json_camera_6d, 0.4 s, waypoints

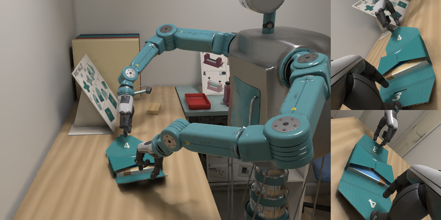R -144 81 1316, -1 98 21, -9 20 -98, 18, tips 19 27 123, 15 76 126, 7 44 74. L -55 188 1060, -12 88 46, 69 41 -60, 19, tips 19 -26 124, 15 -77 125, 6 -43 74. Base. Camera 590, 0 -94 -34
{"right": {"position": [-0.144, 0.081, 1.316], "rotation": [0.996, 0.026, -0.084, -0.088, 0.204, -0.975], "gripper": 0.018, "thumb": [0.019, 0.027, 0.123], "index": [0.015, 0.076, 0.126], "middle": [0.007, 0.044, 0.074]}, "left": {"position": [-0.055, 0.188, 1.060], "rotation": [0.715, -0.244, 0.655, 0.688, 0.412, -0.598], "gripper": 0.019, "thumb": [0.019, -0.026, 0.124], "index": [0.015, -0.077, 0.125], "middle": [0.006, -0.043, 0.074]}, "base": [0.000, 0.000, 0.000]}

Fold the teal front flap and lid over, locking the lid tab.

{"right": {"position": [-0.150, 0.101, 1.342], "rotation": [0.996, 0.028, -0.089, -0.092, 0.104, -0.990], "gripper": 0.027, "thumb": [0.015, 0.018, 0.124], "index": [0.015, 0.076, 0.126], "middle": [0.007, 0.044, 0.074]}, "left": {"position": [-0.052, 0.209, 1.054], "rotation": [0.715, -0.236, 0.658, 0.670, 0.498, -0.551], "gripper": 0.027, "thumb": [0.016, -0.017, 0.124], "index": [0.015, -0.077, 0.125], "middle": [0.006, -0.044, 0.074]}, "base": [0.000, 0.000, 0.000]}
